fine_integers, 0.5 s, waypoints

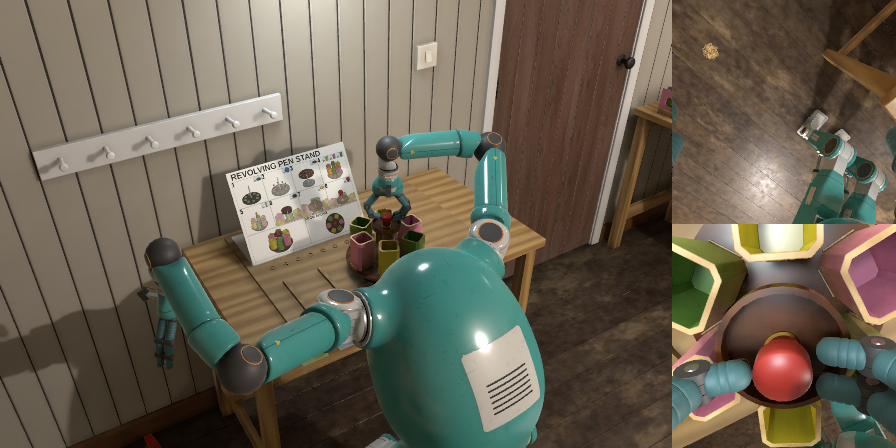R 437 -168 964, 1 1 -100, -55 -83 -1, 36, tips 0 -27 129, 12 26 131, -12 26 130. L 262 548 1009, 0 0 -100, 61 -79 0, 126, tips 0 75 145, 12 -74 147, -12 -74 147. Base. Camera -827 817 1998, 71 -45 -55, -56 -83 -3
43670,-16766,96351,-29975,9047,-142,3572,0,-2690,12904,1152,2591,13089,-1151,2592,13034,26160,54815,100887,29729,10099,58,12610,0,7514,14545,1151,-7403,14656,-1152,-7403,14656,0,0,0

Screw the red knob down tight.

43662,-16757,96339,-30332,-7990,-207,3624,0,-2681,12907,1151,2602,13080,-1151,2602,13024,26160,54818,100904,29727,10099,61,12610,0,7514,14544,1152,-7403,14656,-1152,-7403,14656,3,-7,1
